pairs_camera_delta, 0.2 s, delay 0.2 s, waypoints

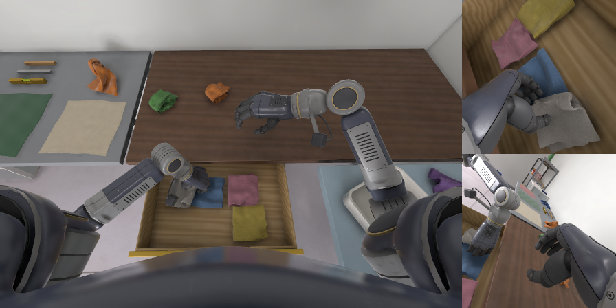R 51 -75 532, -38 34 86, -90 -35 -26, 40, tips 15 19 125, 21 74 125, 4 74 125, -13 75 122, -28 77 109. L -145 131 710, -38 42 82, -92 -16 -35, 38, tips 15 -20 125, 21 -74 125, 4 -71 125, -12 -70 122, -28 -75 109. Base. Head 0 63. Camera 1413, 0 -45 -89

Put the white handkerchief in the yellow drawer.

R: position x=+0 y=+0 z=+0 rotation rx=-0.4 ry=-0.1 rz=+0.0 grip=+1 thumb thumb_x=+0 thumb_y=+0 thumb_z=+0 index index_x=+0 index_y=+1 index_z=+0 ring ring_x=+0 ring_y=+0 ring_z=+0 little little_x=+0 little_y=-1 little_z=+0 | L: position x=+1 y=-1 z=-2 rotation rx=-0.1 ry=+1.0 rz=-0.5 grip=+2 thumb thumb_x=+0 thumb_y=+1 thumb_z=+0 index index_x=+0 index_y=-1 index_z=+0 middle middle_x=+0 middle_y=-3 middle_z=+0 ring ring_x=+0 ring_y=-5 ring_z=+0 little little_x=+0 little_y=-2 little_z=+0 | base forward=+0 left=+0 turn_left=+0.0 | head pan=-0.1 tilt=+0.0
